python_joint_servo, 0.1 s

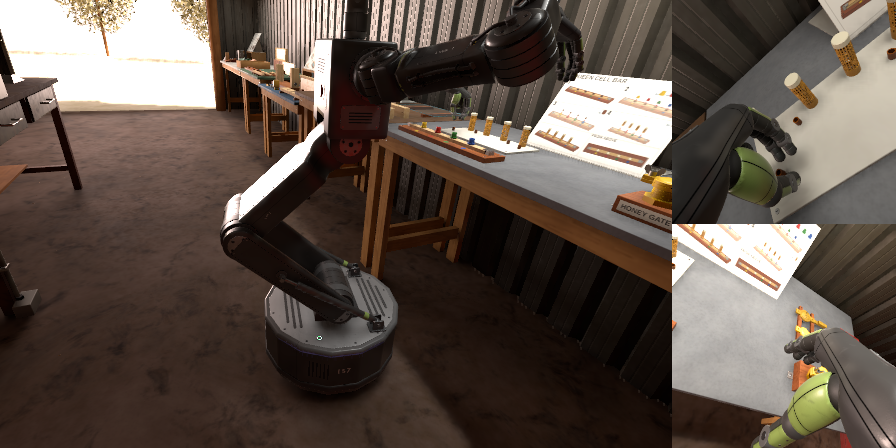R joints 118 67 -75 118 -90 97 -129, 408 -275 1095, 0 0 -100, 100 0 0, 96, tips 15 -12 123, 21 106 124, 4 106 125, -13 107 122, -28 104 102. L joints 96 61 -94 105 -121 66 -120, 555 298 896, 6 0 -100, -99 -15 -6, 18, tips 15 -30 124, 24 -63 126, 6 -63 125, -10 -40 66, -22 -39 59. Torso joints 312. Base. Camera -242 -1052 1132, 20 87 -45, 98 -20 5
right.servo_j([2.057, 1.161, -1.318, 2.054, -1.576, 1.695, -2.255])
right.gripper.move(0.096)
right.move_thumb(0.015, -0.012, 0.123)
right.move_index(0.021, 0.106, 0.124)
right.move_middle(0.004, 0.106, 0.125)
right.move_ring(-0.013, 0.107, 0.122)
right.move_little(-0.028, 0.104, 0.102)
left.servo_j([1.670, 1.058, -1.648, 1.828, -2.113, 1.160, -2.091])
left.gripper.move(0.018)
left.move_thumb(0.015, -0.030, 0.124)
left.move_index(0.024, -0.063, 0.126)
left.move_middle(0.006, -0.063, 0.125)
left.move_ring(-0.010, -0.040, 0.066)
left.move_little(-0.022, -0.039, 0.059)
torso.move(0.312)
base.move(0.000, 0.000, 0.000)

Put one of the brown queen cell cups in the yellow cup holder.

left.servo_j([1.655, 1.087, -1.643, 1.750, -2.102, 1.128, -2.143])
left.move_thumb(0.015, -0.030, 0.125)
left.move_middle(0.006, -0.063, 0.126)
left.move_ring(-0.010, -0.040, 0.067)
left.move_little(-0.021, -0.039, 0.059)
